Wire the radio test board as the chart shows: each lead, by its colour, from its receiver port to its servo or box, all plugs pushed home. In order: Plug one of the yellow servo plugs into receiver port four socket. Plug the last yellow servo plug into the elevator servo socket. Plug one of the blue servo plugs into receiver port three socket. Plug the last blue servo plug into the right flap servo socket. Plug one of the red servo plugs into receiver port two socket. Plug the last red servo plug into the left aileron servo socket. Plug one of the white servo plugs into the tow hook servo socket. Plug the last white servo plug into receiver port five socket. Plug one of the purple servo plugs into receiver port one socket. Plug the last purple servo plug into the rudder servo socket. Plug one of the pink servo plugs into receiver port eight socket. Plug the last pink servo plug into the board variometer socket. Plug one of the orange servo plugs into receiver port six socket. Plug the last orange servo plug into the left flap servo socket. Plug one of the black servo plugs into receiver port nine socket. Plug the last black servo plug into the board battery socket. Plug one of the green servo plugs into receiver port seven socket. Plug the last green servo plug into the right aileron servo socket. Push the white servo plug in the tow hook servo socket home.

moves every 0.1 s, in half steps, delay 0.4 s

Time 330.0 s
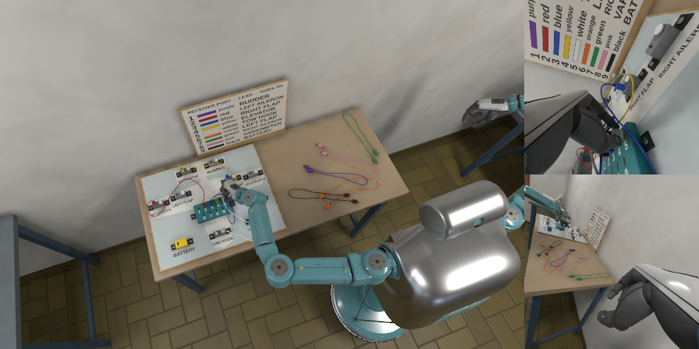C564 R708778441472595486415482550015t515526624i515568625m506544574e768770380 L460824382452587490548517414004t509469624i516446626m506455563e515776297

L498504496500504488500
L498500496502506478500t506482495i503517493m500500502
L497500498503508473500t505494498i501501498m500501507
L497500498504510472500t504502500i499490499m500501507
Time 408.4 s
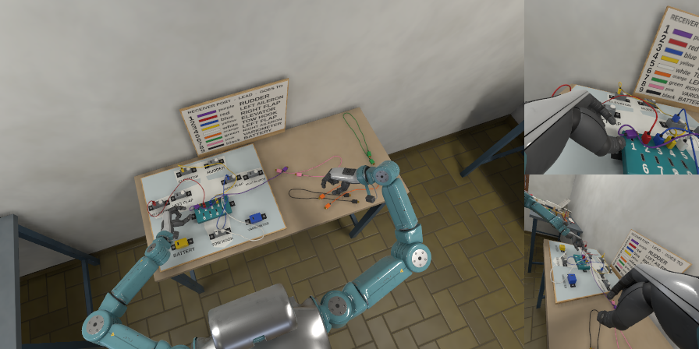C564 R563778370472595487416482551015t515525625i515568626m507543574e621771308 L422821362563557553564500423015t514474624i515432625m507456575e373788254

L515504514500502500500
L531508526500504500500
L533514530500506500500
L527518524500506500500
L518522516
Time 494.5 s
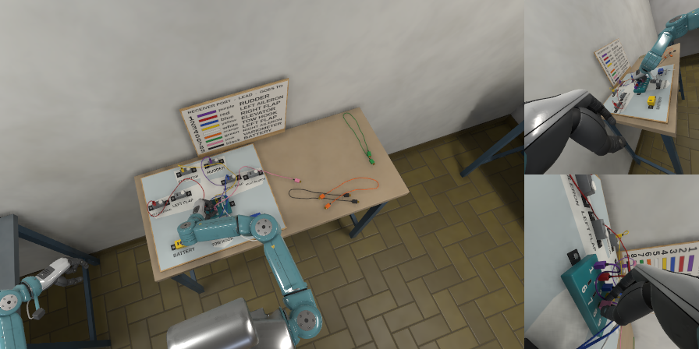C564 R450824367553581525466493594002t514535624i516560626m507545563e505771330 L352778297530595507466517408015t515474625i515433625m506457574e345765210

R506500501484500530500t500492501i498507500m500499508e553502514
R505498503485500531500i499506500
R507488504485498531500t500498500i499502500
R510482506485498531500m500500502
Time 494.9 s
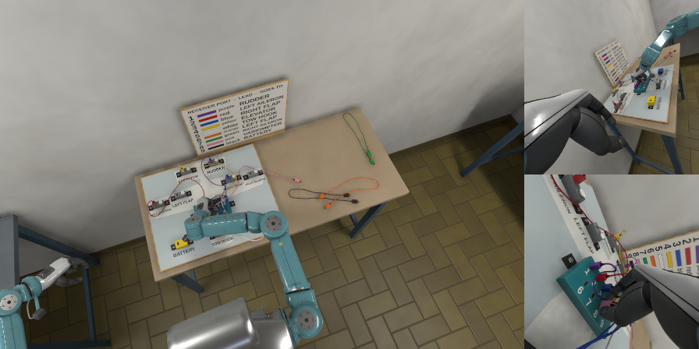C564 R450824367536592517467496594006t515532624i516562625m506543569e514772333 L352778297530595507466517408015t515474625i515433625m506457574e345765210

R512480507485500531500m500500501
R510482506485500528500
R505488503491500518500i500499500
R502496501
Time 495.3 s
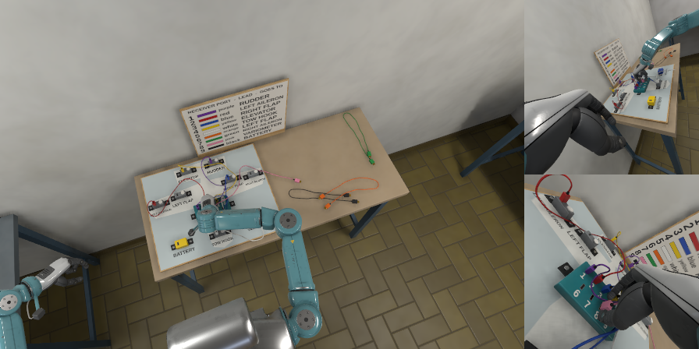C564 R451822368514599507467498594013t515527624i515567625m506543574e526773335 L352778297530595507466517408015t515474625i515433625m506457574e345765210

hold
hold
hold
Rt500502500i500497500
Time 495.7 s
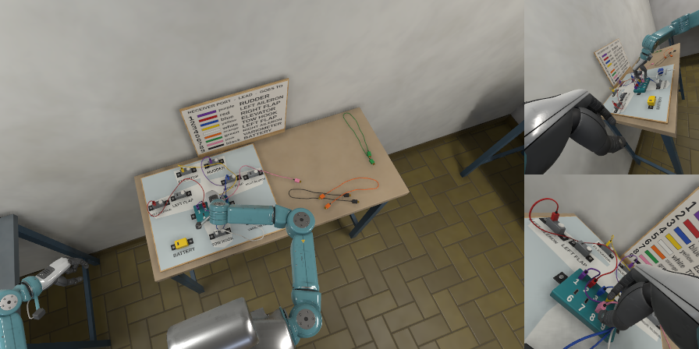C564 R452820368500600500467500594013t515527624i515567625m506543574e533775336 L352778297530595507466517408015t515474625i515433625m506457574e345765210

Rt500504500i500495500
hold
Rt500504500i501495500
Rt500503500i501495500
Rt500503500
Rt500503500
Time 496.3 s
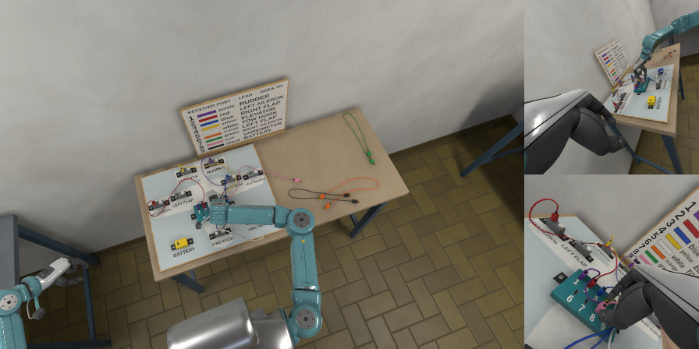C564 R452820368500600500467500594008t515530624i515562626m506543574e533775336 L352778297530595507466517408015t515474625i515433625m506457574e345765210

Rt500499500
Rt501506498i501492497m500500499
Rt500501500i499500500m499500500
Rt500504499i500495499m500500499
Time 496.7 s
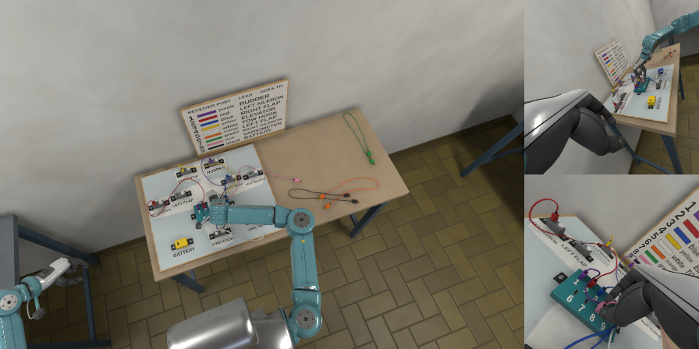C564 R452820368500600500467500594002t515534624i516558626m506543574e533775336 L352778297530595507466517408015t515474625i515433625m506457574e345765210

Rt501511497i502490496m500500497
Rt502520492i504480491
Rt500498501i500501501m500500501
Rt500501500i500498500m500500501
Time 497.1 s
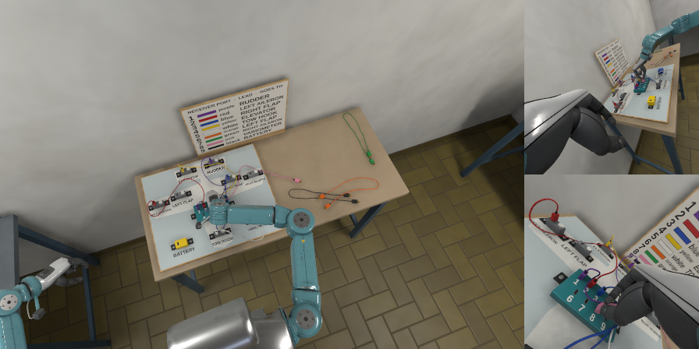C564 R452820368500600500467500594000t515536624i516555625m506543574e533775336 L352778297530595507466517408015t515474625i515433625m506457574e345765210

Rt500502500m500500499
Rt501505499i501496499m500500497
R500504500t501504499m500500497
R500506500t500503499i500498499m500500497
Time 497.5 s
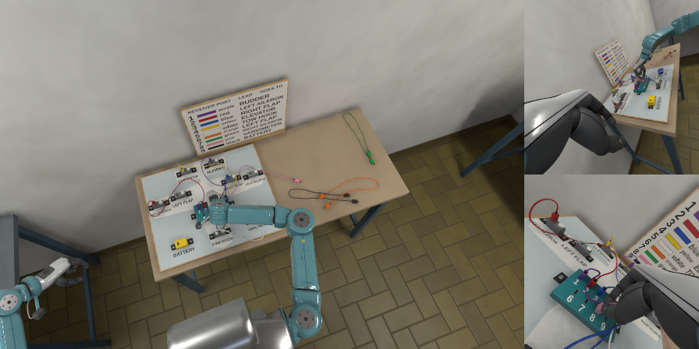C564 R452820368500600500467500594000t515537624i517552625m506543573e533775336 L352778297530595507466517408015t515474625i515433625m506457574e345765210

R500508500t500502500m500500497
R500510500498500499500t500501500i500499500m500500499
R501514498497500498500i500499500
R501518498m500500502
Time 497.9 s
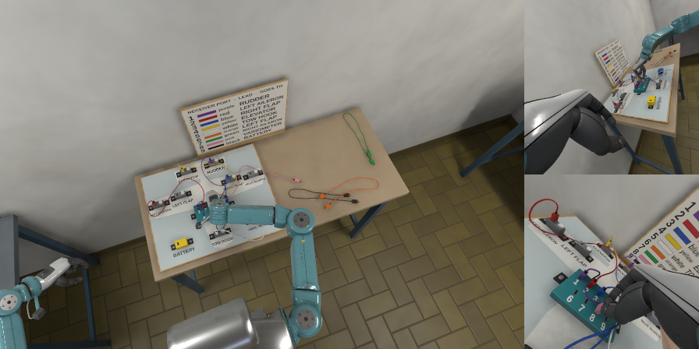C564 R452820368500600500467500594000t515537624i517552625m506544570e533775336 L352778297530595507466517408015t515474625i515433625m506457574e345765210

R502520497500500500500i500499500m500500502
R501522494503500502500t501500500m500500502
R502526497498500499500m500500502
R503528499492500495500
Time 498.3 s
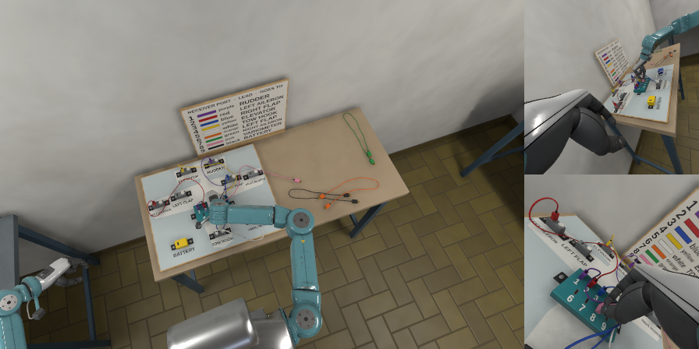C564 R452820368500600500467500594000t515537624i516553625m506544568e533775336 L352778297530595507466517408015t515474625i515433625m506457574e345765210

R504530498493500496500
R503528495498500499500t500501500m500500501
R505522496
R504512498e500496500
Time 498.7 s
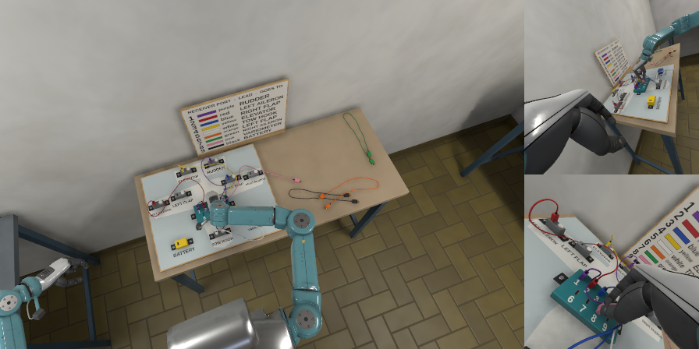C564 R451821369499600500467499595000t515537624i517552625m506543571e533776336 L352778297530595507466517408015t515474625i515433625m506457574e345765210

R504508498m500500501
R504504498
R503504499
R503504499
